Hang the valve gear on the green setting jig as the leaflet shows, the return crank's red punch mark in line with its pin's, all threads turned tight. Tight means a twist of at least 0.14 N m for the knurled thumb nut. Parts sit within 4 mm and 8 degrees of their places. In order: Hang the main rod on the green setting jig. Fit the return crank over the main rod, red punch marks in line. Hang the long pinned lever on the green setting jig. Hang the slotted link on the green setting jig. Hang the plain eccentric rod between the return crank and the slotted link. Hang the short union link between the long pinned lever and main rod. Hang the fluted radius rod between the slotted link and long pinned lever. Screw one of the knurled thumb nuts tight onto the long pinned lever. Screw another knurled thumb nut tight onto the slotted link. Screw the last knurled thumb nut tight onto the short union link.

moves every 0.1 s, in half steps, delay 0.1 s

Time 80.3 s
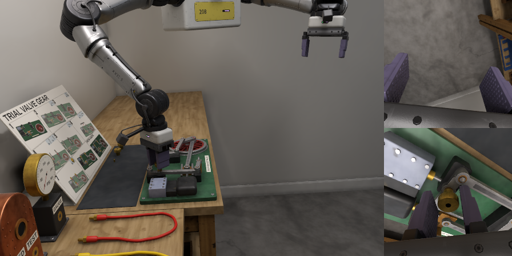C518 R467595465501600500419501559032e417491494 L594528496489599489417497555094e629493576

R500500500500374500500
R500500500499376501500
R499500501499392501500
R500500500500414500469
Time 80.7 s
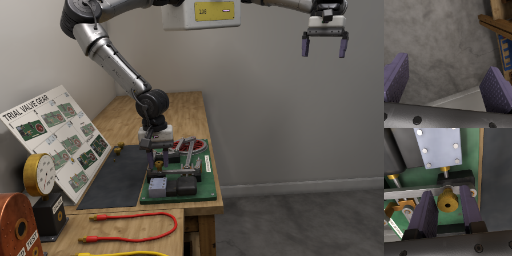C518 R467595466500600500402500478032e419489493 L594528496489599489417497555094e629493576

R501500499500450500500
R500500500500480500500
hold
hold
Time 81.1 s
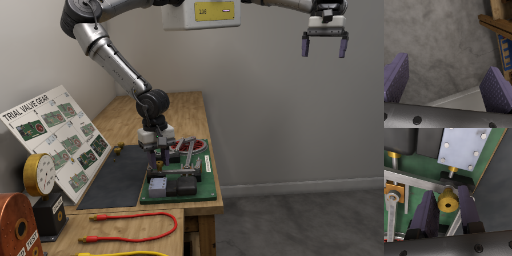C518 R467595465500600500410500457026e419489493 L594528496489599489417497555094e629493576

hold
R500500500500506500500
R500500500500532500500
R500500500500564500500
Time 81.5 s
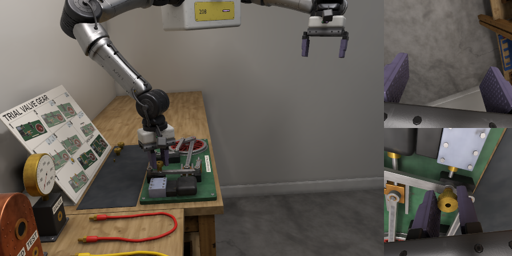C518 R467595465500600500407500464025e419489493 L594528496489599489417497555094e629493576

R500500500500594500500e500502500
R500500500500614500500
R500500500501624499500
R500500500501626499500
